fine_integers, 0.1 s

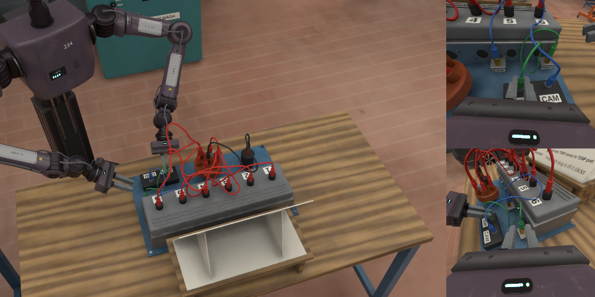R 536 -47 134, 61 62 -50, 71 -70 0, 21. L 535 130 70, 70 -48 -53, -57 -82 0, 12. Base. Camera 1548 -531 1590, -47 45 -76, 68 73 1
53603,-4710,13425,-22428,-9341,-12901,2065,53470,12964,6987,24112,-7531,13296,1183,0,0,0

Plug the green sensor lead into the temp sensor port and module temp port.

53731,-4715,13399,-22437,-9345,-12909,2065,53439,12934,6794,24226,-7571,13062,0,15,-3,-2
